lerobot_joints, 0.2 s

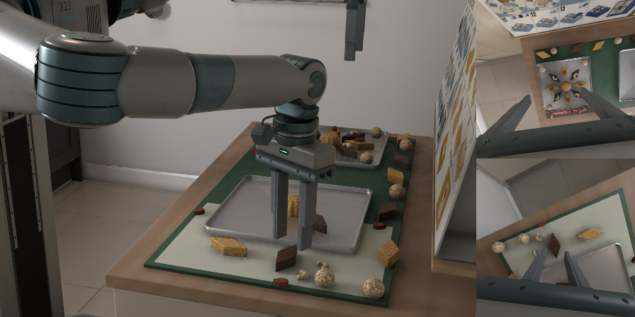R joints 87 39 -96 100 -94 82 1, 617 -210 50, 0 1 -100, -86 51 0, 44. L joints 109 58 -99 91 100 -97 33, 615 429 244, 0 0 -100, 0 -100 0, 128. Torso joints 662. Base. Camera 815 -1119 518, -29 90 -34, 95 31 0
{"right_j1.pos": 87.2, "right_j2.pos": 39.4, "right_j3.pos": -96.1, "right_j4.pos": 99.7, "right_j5.pos": -93.5, "right_j6.pos": 82.2, "right_j7.pos": 1.5, "right_grip.pos": 34, "left_j1.pos": 109.0, "left_j2.pos": 57.7, "left_j3.pos": -98.5, "left_j4.pos": 90.9, "left_j5.pos": 100.3, "left_j6.pos": -97.2, "left_j7.pos": 33.2, "left_grip.pos": 100, "t1.pos": 661.7, "forward.pos": 0.0, "left.pos": 0.0, "turn_left.pos": 0.0}

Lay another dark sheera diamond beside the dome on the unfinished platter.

{"right_j1.pos": 87.1, "right_j2.pos": 41.3, "right_j3.pos": -96.5, "right_j4.pos": 100.4, "right_j5.pos": -93.8, "right_j6.pos": 81.9, "right_j7.pos": 7.4, "right_grip.pos": 34, "left_j1.pos": 109.0, "left_j2.pos": 57.6, "left_j3.pos": -98.6, "left_j4.pos": 90.8, "left_j5.pos": 100.2, "left_j6.pos": -97.3, "left_j7.pos": 33.2, "left_grip.pos": 100, "t1.pos": 661.5, "forward.pos": 0.0, "left.pos": 0.1, "turn_left.pos": 0.0}
